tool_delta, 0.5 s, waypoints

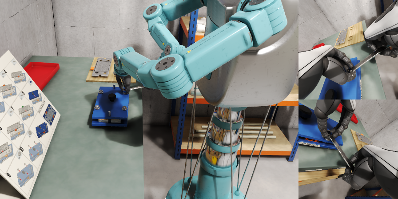R 28 587 1139, 0 100 0, -76 0 65, 0, tips 17 40 106, 19 50 107, 6 45 63. L -69 560 1082, 17 98 13, 48 4 -88, 13, tips 16 -33 123, 23 -61 124, 7 -62 125. Base. Camera 635, 2 49 87, 100 -5 0

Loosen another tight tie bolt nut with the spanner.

R500500500500500500501t501507496i501494496m500500500 L500500500500500500487t500491498i500504499m500505498 B500500500
